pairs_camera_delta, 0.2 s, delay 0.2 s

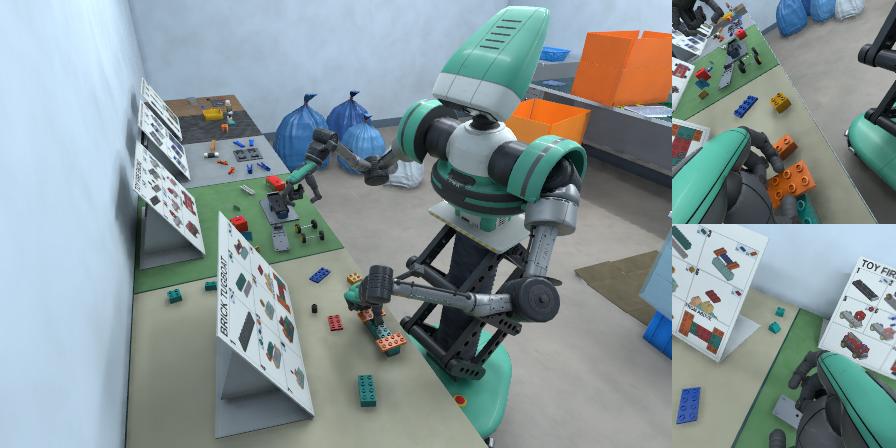R -100 -55 1253, 13 97 20, -93 19 -32, 30, tips 16 16 107, 16 78 107, 7 43 74, -10 40 66, -21 39 59. L 89 228 1027, 15 82 56, 41 46 -79, 16, tips 18 -25 107, 18 -67 108, 6 -45 63, -10 -42 56, -22 -42 51. Base. Camera 754, 0 -86 -51

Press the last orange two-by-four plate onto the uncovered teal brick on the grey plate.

R: position x=+0 y=+0 z=+0 rotation rx=+0.0 ry=-0.1 rz=+0.0 grip=+1 thumb thumb_x=+0 thumb_y=+0 thumb_z=+0 index index_x=+1 index_y=+0 index_z=+0 middle middle_x=+0 middle_y=+1 middle_z=-1 ring ring_x=+0 ring_y=+0 ring_z=+0 little little_x=+0 little_y=+0 little_z=+0 | L: position x=+1 y=+1 z=-1 rotation rx=+0.0 ry=+0.0 rz=+0.1 grip=-15 thumb thumb_x=+0 thumb_y=-9 thumb_z=-3 index index_x=+1 index_y=+9 index_z=-4 middle middle_x=+0 middle_y=+0 middle_z=+0 ring ring_x=+0 ring_y=+1 ring_z=+1 little little_x=+0 little_y=+0 little_z=+0 | base forward=+0 left=+0 turn_left=+0.0
